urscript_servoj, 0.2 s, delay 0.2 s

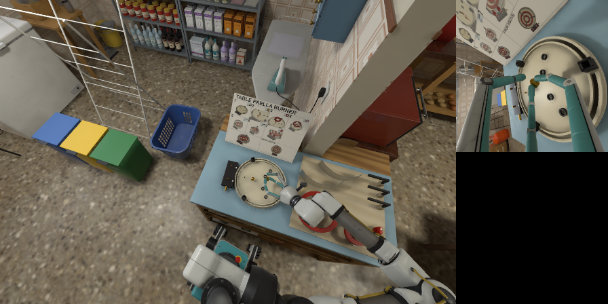R joints 88 61 -97 128 -120 32 39, 494 -3 896, 45 66 -60, -54 -34 -77, 20, tips 0 -23 200, 13 5 199, -12 6 200. Torso joints 291. Base. Camera 107 22 1798, 42 23 -88, 47 -88 -1
servoj([1.5380, 1.0645, -1.6874, 2.2353, -2.0967, 0.5519, 0.6767])
rq_move(225)
set_thumb([0.000, -0.023, 0.200])
set_index([0.013, 0.005, 0.199])
set_middle([-0.012, 0.006, 0.200])
set_torso([0.291])
set_base([0.000, 0.000, 0.0000])

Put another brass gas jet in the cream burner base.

servoj([1.4267, 0.9799, -1.6592, 2.2670, -2.4367, 0.5604, 0.7138])
rq_move(247)
set_index([0.005, 0.004, 0.197])
set_middle([-0.005, 0.003, 0.198])
set_base([0.000, 0.000, 0.0001])
